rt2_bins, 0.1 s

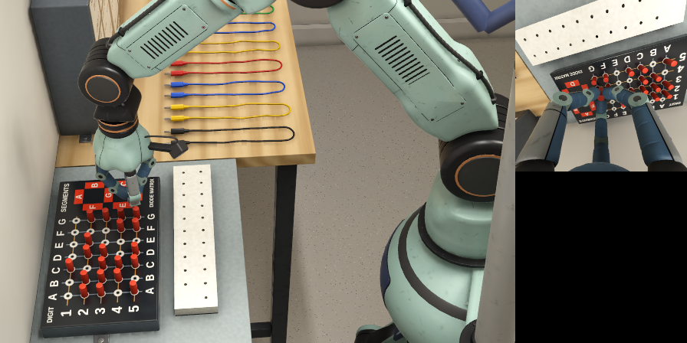R 498 86 110, -1 -1 -100, 40 92 -1, 5, tips 0 -10 145, 9 5 145, -9 5 145. Base. Camera 57 838 1036, 20 -67 -72, -96 -29 1

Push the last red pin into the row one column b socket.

0 135 146 125 128 128 128 235 128 128 128 128 128 128 128 128 128 128 128 128
